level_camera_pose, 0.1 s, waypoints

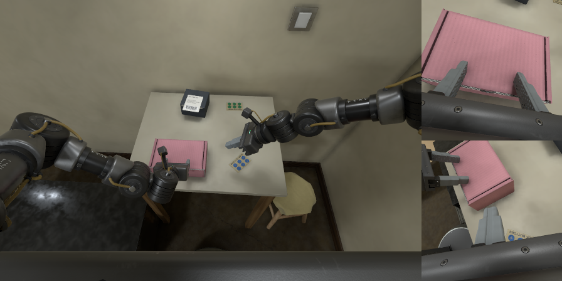R 68 627 400, -69 71 15, 31 10 95, 0. L -129 704 372, 3 68 73, 100 0 -5, 75. Base. Head 0 56. Camera 789, 0 83 56, 100 0 0
R517657350431571515531510595000 L468676343503568573600500495075 B500500500 E500500

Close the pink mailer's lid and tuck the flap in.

R517657350431571515531511594000 L468676343503569573600500495075 B500500499 E502495
